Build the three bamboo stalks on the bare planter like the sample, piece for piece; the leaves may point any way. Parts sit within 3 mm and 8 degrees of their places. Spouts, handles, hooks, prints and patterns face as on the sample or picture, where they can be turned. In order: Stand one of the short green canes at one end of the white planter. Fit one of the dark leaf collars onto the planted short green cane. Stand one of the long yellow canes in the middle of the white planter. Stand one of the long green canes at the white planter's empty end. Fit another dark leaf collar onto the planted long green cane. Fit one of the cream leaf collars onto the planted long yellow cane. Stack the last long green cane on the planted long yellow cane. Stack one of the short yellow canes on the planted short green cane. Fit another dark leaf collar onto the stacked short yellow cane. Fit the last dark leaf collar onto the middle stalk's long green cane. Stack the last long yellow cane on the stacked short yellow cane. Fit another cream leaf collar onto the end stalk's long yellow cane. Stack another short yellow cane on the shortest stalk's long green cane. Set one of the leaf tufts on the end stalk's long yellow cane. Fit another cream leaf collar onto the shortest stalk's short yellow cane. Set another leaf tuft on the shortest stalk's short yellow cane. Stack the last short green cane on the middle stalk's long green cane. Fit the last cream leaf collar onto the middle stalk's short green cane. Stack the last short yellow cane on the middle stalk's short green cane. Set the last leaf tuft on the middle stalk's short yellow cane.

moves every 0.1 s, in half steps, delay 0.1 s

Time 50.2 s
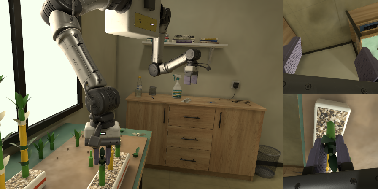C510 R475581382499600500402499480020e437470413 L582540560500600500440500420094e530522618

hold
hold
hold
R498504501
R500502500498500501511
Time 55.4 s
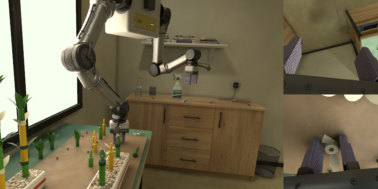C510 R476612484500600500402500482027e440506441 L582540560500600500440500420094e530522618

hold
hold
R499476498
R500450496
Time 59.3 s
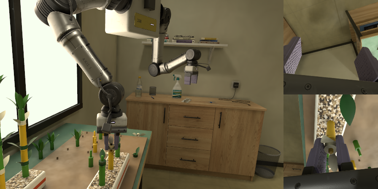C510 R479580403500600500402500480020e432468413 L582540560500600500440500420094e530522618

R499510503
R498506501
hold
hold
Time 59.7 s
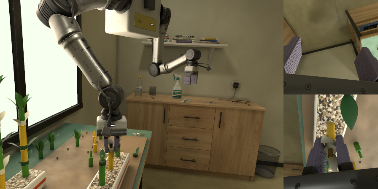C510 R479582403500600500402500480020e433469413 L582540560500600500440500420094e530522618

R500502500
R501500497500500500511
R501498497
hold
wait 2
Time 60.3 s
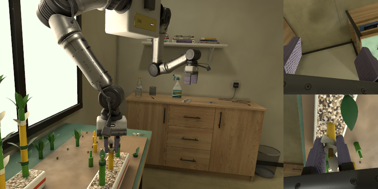C510 R479581403500600500402500480030e433468413 L582540560500600500440500420094e530522618

hold
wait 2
R499476503
R497454511
R486450542
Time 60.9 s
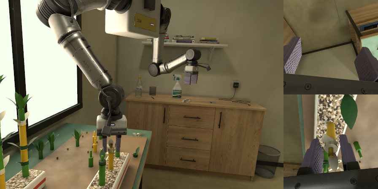C510 R479578403500600500402500480031e430465413 L582540560500600500440500420094e530522618

R477464579500502500500e464468501
R470484603e471480505
R468500609500504500500
R467510611
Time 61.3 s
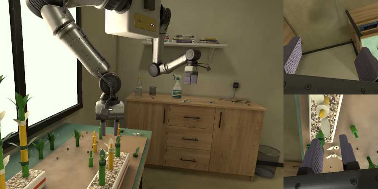C510 R473572420500600500402500481031e423461414 L582540560500600500440500420094e530522618

R469514610500502500500
R468516609500504500500
R468516609
R468516609502502499500
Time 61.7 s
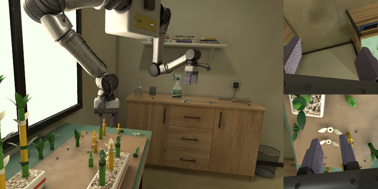C510 R466575443500600499401500484031e421467418 L582540560500600500440500420094e530522618

R469516610502502499500
R467516611500504500500e498548526
R468516609
R469516606500502500500
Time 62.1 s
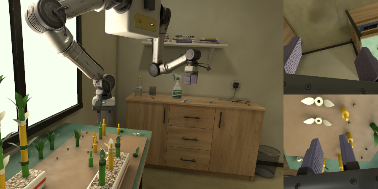C510 R460578467500600500401500486031e420477424 L582540560500600500440500420094e530522618

R469518606501504502500
R470520600
R474524590500502500500
R479530566e505544538
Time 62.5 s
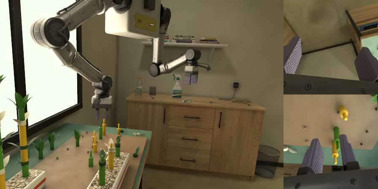C510 R453582489500600500401500488031e418489434 L582540560500600500440500420094e530522618

R486532542
R498520517
R498506505
hold
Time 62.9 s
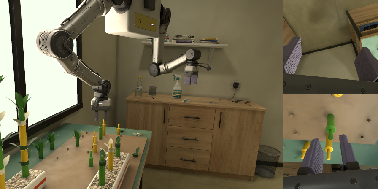C510 R451587497500600500401500488031e419494438 L582540560500600500440500420094e530522618

hold
R499520494
R499542489502502499500
R500558488
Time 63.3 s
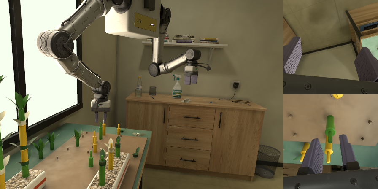C510 R450591496500600500401500489031e420495439 L582540560500600500440500420094e530522618

R500562491500500500469
R501550497e519524515
R500534500
R501516497
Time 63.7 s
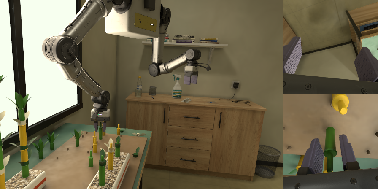C510 R451602495500600500401500489031e423500442 L582540560500600500440500420094e530522618

hold
R500500500
hold
hold
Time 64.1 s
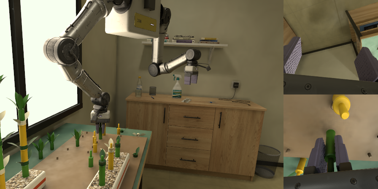C510 R451603495500600500401500489017e423500442 L582540560500600500440500420094e530522618

hold
R499478498
R502456492
R510442465500502500500
R519440435
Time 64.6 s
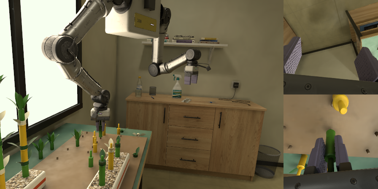C510 R451597493500600500401500489017e421495438 L582540560500600500440500420094e530522618

R527444415500502500500e499438439
R528452410
R529458407500502500500
R528460405500504500500
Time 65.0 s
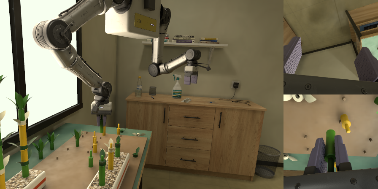C510 R457585475500600500400500490017e420482426 L582540560500600500440500420094e530522618

R528462405
R530462404500502500500
R530462404500502500500
R528462405500502500500
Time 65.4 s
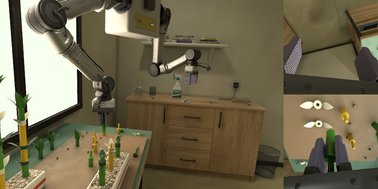C510 R462578457500600500400500492017e420472421 L582540560500600500440500420094e530522618

R528462405500504500500e502450478
R530462404e505452479
R530462404500502500500
R528464405498502501500
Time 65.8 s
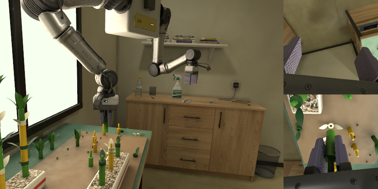C510 R469568434500600500400500494017e420459415 L582540560500600500440500420094e530522618

R528464405
R529466407500502500500
R526470410500504500500
R526478418
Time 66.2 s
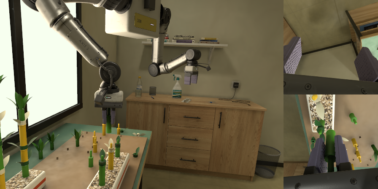C510 R475561414500600500400500496017e421454413 L582540560500600500440500420094e530522618

R519498442
R510516467
R504516486
hold
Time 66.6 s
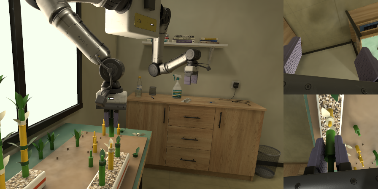C510 R479561403500600500400500497017e423456412 L582540560500600500440500420094e530522618

hold
hold
hold
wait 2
R500514500
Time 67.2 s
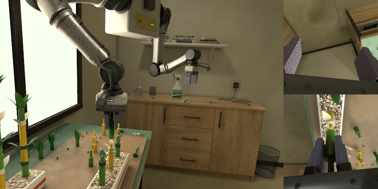C510 R479561403500600500400500497017e423456412 L582540560500600500440500420094e530522618

R499526498
R500526500
R500520500
R498520501
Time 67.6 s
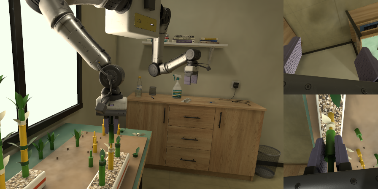C510 R479566403500600500400500497017e425459412 L582540560500600500440500420094e530522618

R499522503
R497524504
R497524504
R498518505
